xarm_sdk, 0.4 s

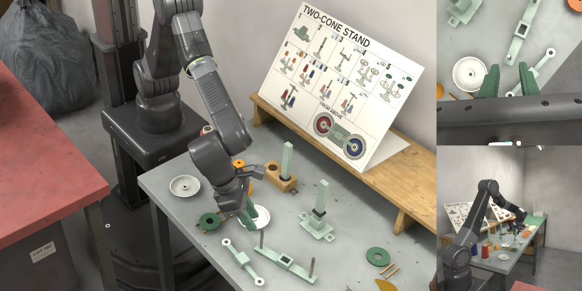R 660 -123 914, 33 31 -89, 68 -74 0, 29. Base. Camera 1271 -694 1888, -59 46 -66, 61 79 -1
arm.set_servo_cartesian([660.0, -123.0, 913.7, 179.9, -26.9, 42.7])
arm.set_gripper_position(222)
base.move(0.0, 0.0, 0.0)

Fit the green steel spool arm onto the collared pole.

arm.set_servo_cartesian([673.5, -109.4, 874.3, 179.9, -27.0, 42.7])
base.move(0.0, 0.1, 0.0)
